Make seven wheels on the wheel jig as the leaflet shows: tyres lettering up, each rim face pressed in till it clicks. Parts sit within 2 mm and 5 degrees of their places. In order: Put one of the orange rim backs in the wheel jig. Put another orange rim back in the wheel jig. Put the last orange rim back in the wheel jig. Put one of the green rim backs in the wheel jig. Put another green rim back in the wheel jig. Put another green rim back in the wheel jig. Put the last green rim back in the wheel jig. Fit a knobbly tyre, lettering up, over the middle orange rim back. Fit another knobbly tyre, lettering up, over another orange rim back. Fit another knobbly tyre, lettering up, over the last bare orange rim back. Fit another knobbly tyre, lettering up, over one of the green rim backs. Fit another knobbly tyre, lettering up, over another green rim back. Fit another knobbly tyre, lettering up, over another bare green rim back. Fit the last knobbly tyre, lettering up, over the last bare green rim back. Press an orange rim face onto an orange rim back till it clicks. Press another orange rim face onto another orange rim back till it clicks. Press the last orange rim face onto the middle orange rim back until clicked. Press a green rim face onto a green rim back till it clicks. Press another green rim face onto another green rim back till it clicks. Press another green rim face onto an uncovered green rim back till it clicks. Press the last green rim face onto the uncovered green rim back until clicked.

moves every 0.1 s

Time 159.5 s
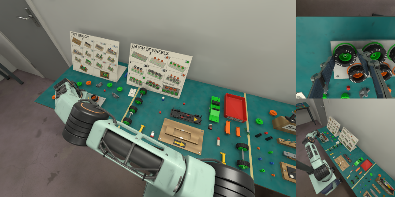C556 R407683357503597524400500510063e460579282

hold
hold
R501496500
R500490500
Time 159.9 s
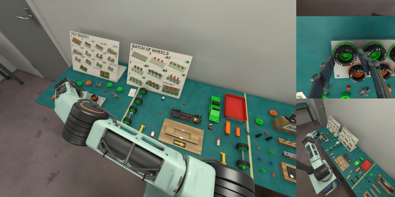C556 R408682357503597524401500510063e460579282

R501481500
R505471500499501500500e501479493
R515466501499502500500
R530468501499502500500
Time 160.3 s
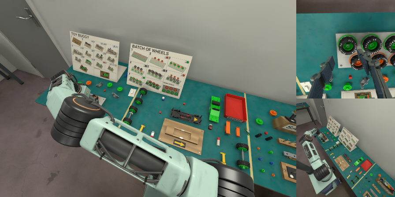C556 R412670357502597523401500512063e461569279

R544476502498502500500
R551486502498503500500
R554494503498503500500
R555498503498502500500
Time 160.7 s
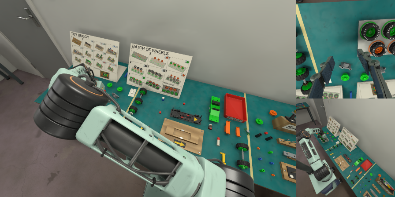C556 R434664358502598520401499515063e467551278

R555499503498502500500
R555500503498502500500
R554500503498502500500e518481509
R554501502498503500500e519483510
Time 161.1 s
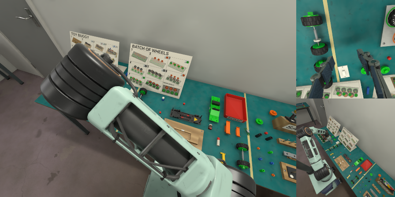C556 R459664359502598518402498518063e476540282

R555501502498503499500
R555500503498502499500
R555500503498502500500
R555500503498502500500
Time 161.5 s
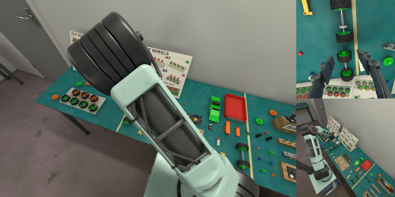C556 R483664360502599515402499521063e487532288

R555500503498502500500
R555500503498503500500
R555500503
R556500503499502500500e527494515
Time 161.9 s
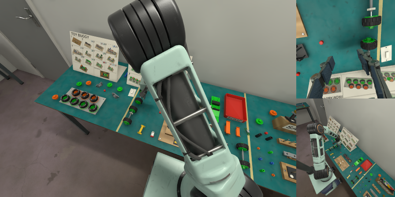C556 R507664361502599513403499524063e500528295

R556499503498502500500
R555500503498503500500
R555500503
R555500502499502500500
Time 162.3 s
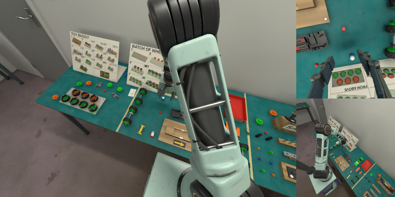C556 R531664362502599511404499528063e513526301

R556500503498502500500
R555500503498502500500
R555500503498503500500
R555499503e527506511
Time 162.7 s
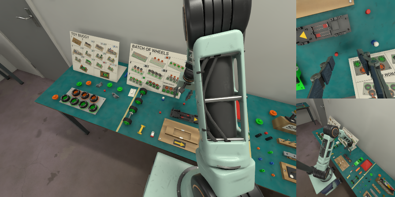C556 R555664364501600508405499531063e527527307

R555500503499502500500
R555500502499502500500
R556500502499502500500
R555500503499503500500
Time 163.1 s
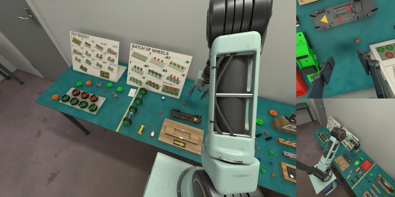C556 R579664364501600506406499534063e540530312

R556500503498503500500
R555500502498502500500
R555500502499502500500e528517509
R556500502499502500500
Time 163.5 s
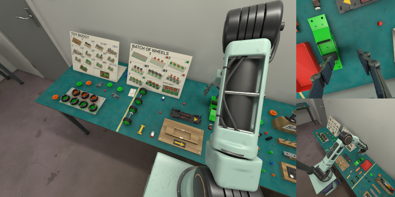C556 R604664366500600503407499537063e554537316

R551501502499502500500
R545502502499502500500
R534504502499502500500
R522505501499502499500
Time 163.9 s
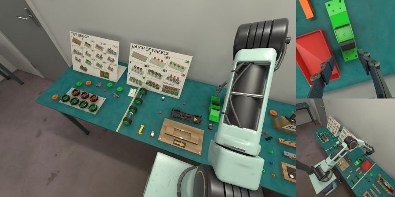C556 R621666366499600500408499540063e566545318

R511504501
R504501500
R501500500
R500500500
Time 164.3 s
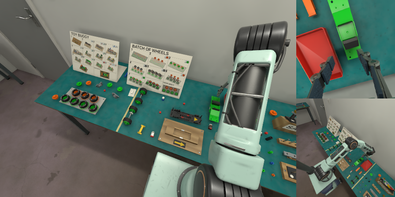C556 R623666366500600500409500541063e568547319

hold
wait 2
B500498500
B500494500
B500488500
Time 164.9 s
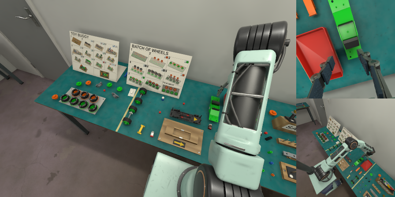C556 R623666366500600500409500541063e568547319

B500483500
B500478500
B500474500
B500471500
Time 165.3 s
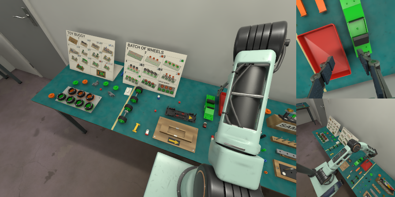C556 R623666366500600500409500541063e567547319

B500468500
B500466500
B500464500
B500464500
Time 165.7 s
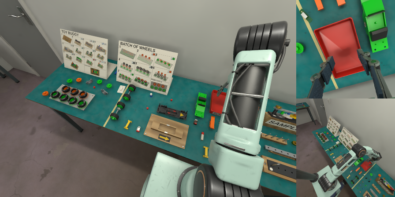C556 R623666366500600500409500541063e567547319

B500464500
B500464500
B500466500
B500468500
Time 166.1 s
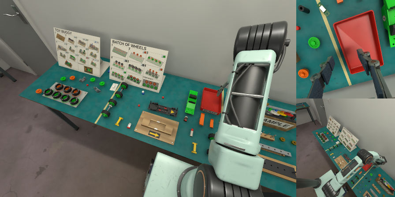C556 R623666366500600500409500541063e567547319

B500471500
B500475500
B500479500
B500483500
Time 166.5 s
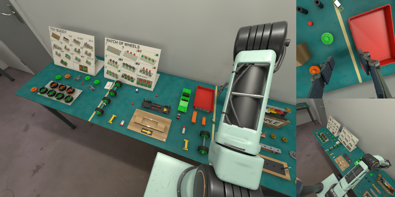C556 R623666366500600500409500541063e567547319

B500488500
B500493500
hold
hold
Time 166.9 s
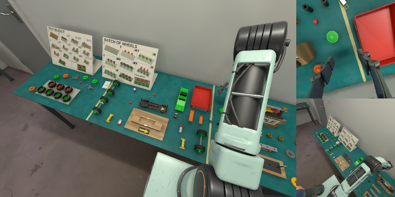C556 R623666366500600500409500541063e567547319

R500494500
R501486500
R503476500
R506469500
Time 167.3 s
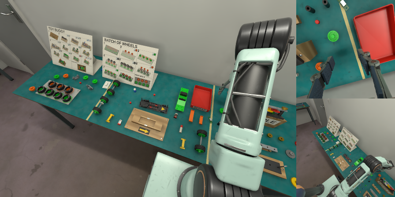C556 R623661366500600500409500541063e567544317

R514463500
R523463500
R535471500
R543485501
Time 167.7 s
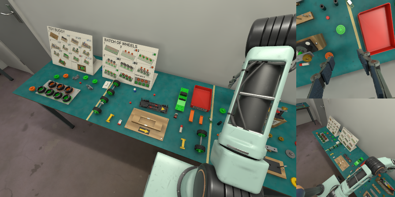C556 R633645367500600500409500541063e572541314

R547502501
R545516501
R535531501
R525541501
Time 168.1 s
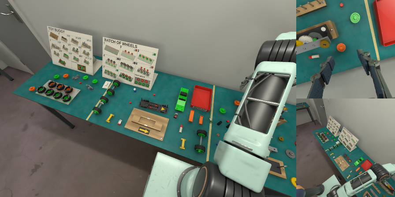C556 R651651367500600500409500541063e586556314

R514547501
R507548501e507532507
R502543501e504526506
R500535501
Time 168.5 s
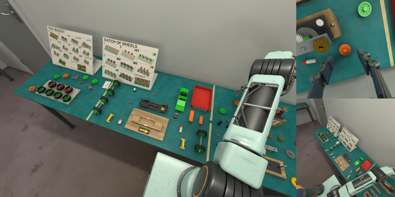C556 R655671367500600500409500541063e591570315

R500524500
R500515501
R500507501500500500500
R500502500
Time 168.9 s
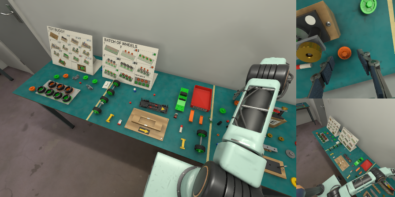C556 R655678367500600500409500541063e592575316

hold
hold
R500506499500502500464
R501512498500504500500
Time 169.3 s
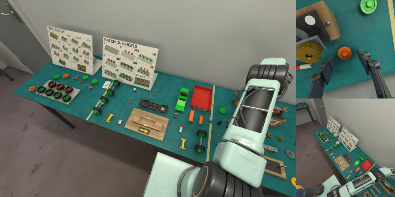C556 R655679367500600500409500542063e593575316

R501513498500503500500
R501510499
hold
R500502500
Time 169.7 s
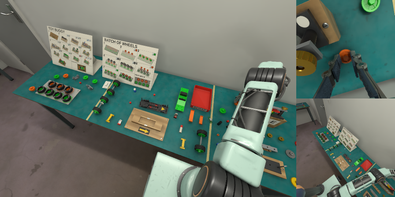C556 R656684366500600500410500544027e593578316

hold
hold
R500500500500500500480
hold
hold
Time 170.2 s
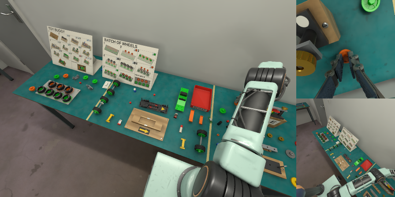C556 R656684367500600500410500544012e593578316

hold
hold
hold
hold
hold
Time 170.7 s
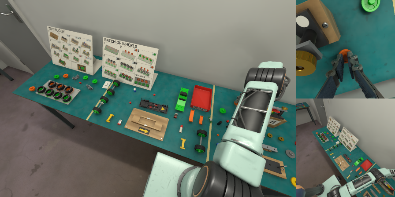C556 R656684367500600500410500544012e593578316

R500493500
R500485500
R500474500
R500465500
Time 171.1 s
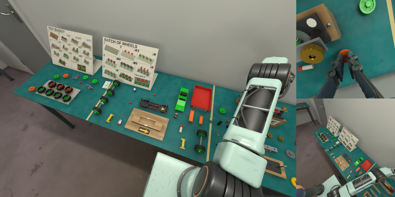C556 R656676367500600500410500544012e592573316

R499455500
R495450499
R481456497
R466468495e467458502
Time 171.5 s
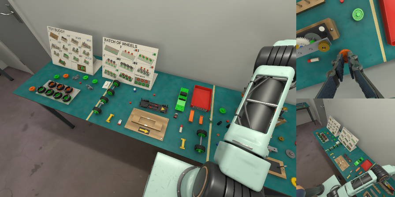C556 R650656366500600501410500544012e587558314

R454484494
R448495494
R447500493
R447500493
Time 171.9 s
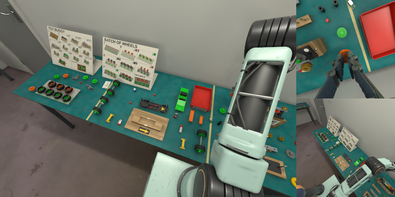C556 R628654363501600501410500544012e570542314

R447500493
R446500493
R446500494e466482494
R446500494e466484493
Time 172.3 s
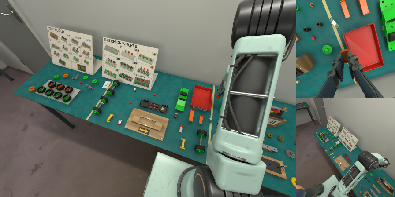C556 R604653360501600501410500544012e555531311

R447500493e469485491
R447500493e470485490
R446500493
R445501493
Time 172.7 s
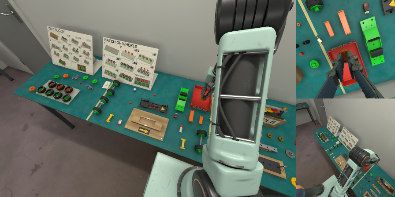C556 R581654357501600501410500544012e541525307

R446501493
R446500493
R446500493
R446500493
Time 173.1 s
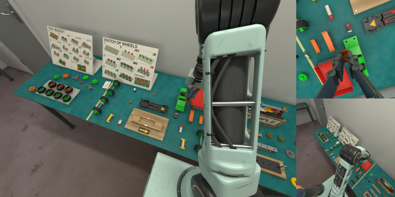C556 R557654354501600501410500544012e530520301

R447500493499501501500
R447500493e472497487
R446500493
R446500493
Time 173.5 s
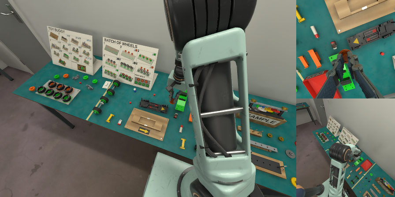C556 R534654351500600500411500545012e518519295

R447500492
R446500492
R446500493
R447500493
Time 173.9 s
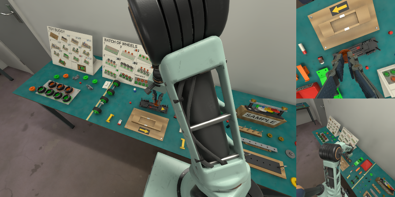C556 R510654348500600500411500545012e507519289

R447500493
R448501493e475507488
R456507494
R468513496
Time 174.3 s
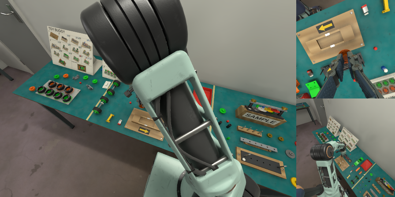C556 R490656345501600500411500545012e497522284

R482515498
R492513499
R498507499
R500502500
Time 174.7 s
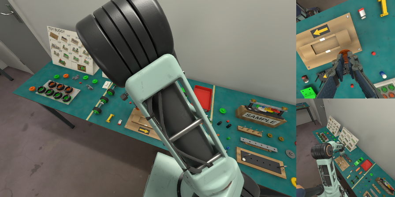C556 R486660345500600500411500545012e494525286

hold
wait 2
B500502500
B500504500
B500507500
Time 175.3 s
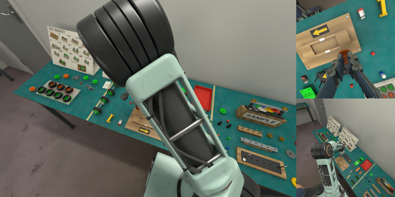C556 R486660345500600500411500545012e494525286

B500510500
B500512500
B500514500
B500516500
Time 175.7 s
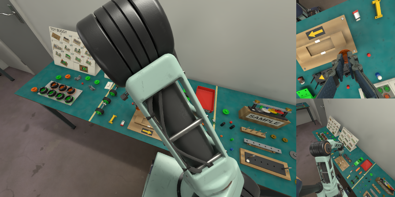C556 R486660345500600500411500545012e494525286

B500519500
B500521500
B500523500
B500524500
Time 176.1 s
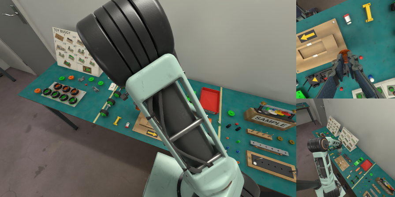C556 R486660345500600500411500545012e494525286

B500527500
B500529500
B500530500
B500531500
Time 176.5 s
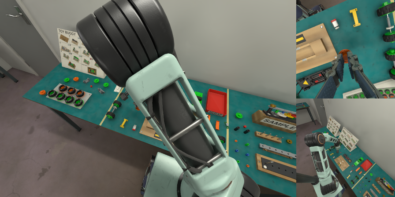C556 R486660345500600500411500545012e494525286

B500533500
B500534501
B500536501
B501537500
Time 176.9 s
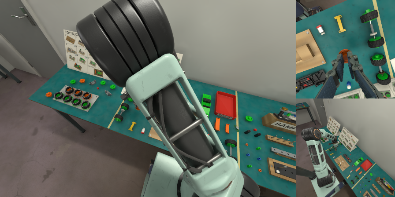C556 R486660345500600500411500545012e494525286

B501537500
B500538500
B500539500
B500540500
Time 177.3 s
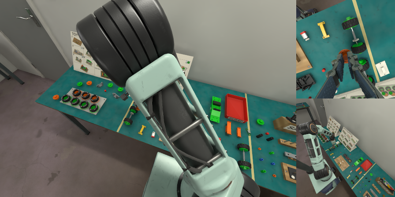C556 R486660345500600500411500545012e494525286

B500540500
B500540500
B500540500
B500540500
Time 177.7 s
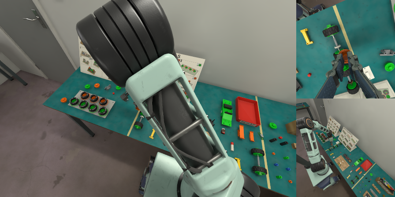C556 R486660345500600500411500545012e494525286

B500540500
B500539500
B500538500
B500538500
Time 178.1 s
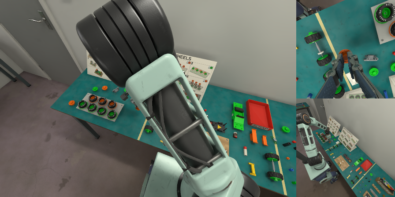C556 R486660345500600500411500545012e494525286

B500537501
B500536501
B500536500
B500534500
